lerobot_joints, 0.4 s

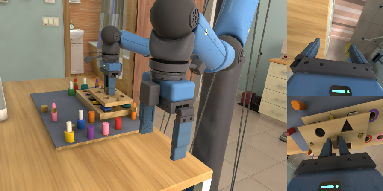R joints -14 -8 113 -1 -106 -166, 364 -162 97, 0 0 -100, -1 -100 0, 25. L joints 23 21 91 1 -113 -23, 505 385 185, 0 0 -100, 0 100 0, 94. Torso joints 793. Base. Camera 761 705 409, -52 -79 -32, -85 53 7
{"right_j1.pos": -13.7, "right_j2.pos": -8.0, "right_j3.pos": 112.8, "right_j4.pos": -0.8, "right_j5.pos": -105.7, "right_j6.pos": -166.2, "right_grip.pos": 27, "left_j1.pos": 23.3, "left_j2.pos": 21.1, "left_j3.pos": 90.7, "left_j4.pos": 0.7, "left_j5.pos": -112.6, "left_j6.pos": -23.1, "left_grip.pos": 100, "t1.pos": 793.0, "forward.pos": 0.0, "left.pos": 0.0, "turn_left.pos": 0.0}

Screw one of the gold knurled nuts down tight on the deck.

{"right_j1.pos": -12.6, "right_j2.pos": -5.1, "right_j3.pos": 115.7, "right_j4.pos": -0.9, "right_j5.pos": -111.7, "right_j6.pos": -164.8, "right_grip.pos": 27, "left_j1.pos": 23.3, "left_j2.pos": 21.2, "left_j3.pos": 90.6, "left_j4.pos": 0.6, "left_j5.pos": -112.5, "left_j6.pos": -23.0, "left_grip.pos": 100, "t1.pos": 793.0, "forward.pos": 0.1, "left.pos": 0.1, "turn_left.pos": 0.0}
